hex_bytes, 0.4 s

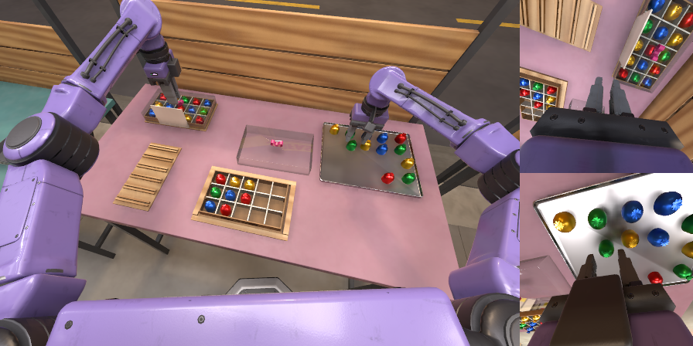R 328 553 487, 0 100 0, 98 0 -22, 42. L -264 431 544, 0 100 0, 4 0 100, 17. Base. Head -2 58. Camera 1463, 0 85 53, 100 0 0

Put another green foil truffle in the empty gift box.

80980B91A8008008008E4800800800800800800D1A800800800800800
